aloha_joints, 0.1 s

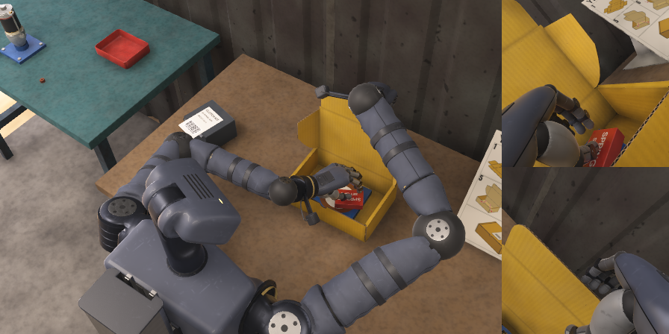R joints 113 32 -88 89 78 -72 47, 627 -86 299, 14 4 -99, 96 24 15, 58, tips 15 10 124, 21 83 126, 4 83 126, -13 84 122, -28 86 109. L joints 71 23 -89 110 5 -59 78, 560 -86 63, 47 -27 -84, -73 42 -54, 16, tips 15 -31 124, 21 -63 126, 4 -63 125, -13 -64 121, -28 -65 110. Torso joints 558. Base. Camera -316 -533 1370, 47 43 -77, 58 -81 -9
[1.247, 0.393, -1.561, 1.913, 0.094, -1.031, 1.355, 0.17, 0.015, -0.031, 0.124, 0.021, -0.063, 0.126, 0.004, -0.063, 0.125, -0.013, -0.064, 0.121, -0.028, -0.065, 0.110, 1.980, 0.552, -1.544, 1.549, 1.354, -1.255, 0.827, 0.60, 0.015, 0.010, 0.124, 0.021, 0.083, 0.126, 0.004, 0.083, 0.126, -0.013, 0.084, 0.122, -0.028, 0.086, 0.109, 0.558, 0.000, 0.000, 0.000]

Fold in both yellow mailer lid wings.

[1.238, 0.390, -1.569, 1.903, 0.089, -1.027, 1.356, 0.37, 0.015, -0.012, 0.126, 0.021, -0.063, 0.126, 0.004, -0.063, 0.125, -0.013, -0.064, 0.121, -0.028, -0.065, 0.110, 2.003, 0.595, -1.559, 1.660, 1.356, -1.265, 0.894, 0.60, 0.015, 0.010, 0.124, 0.021, 0.083, 0.126, 0.004, 0.083, 0.126, -0.013, 0.084, 0.122, -0.028, 0.085, 0.109, 0.558, 0.000, 0.000, 0.000]
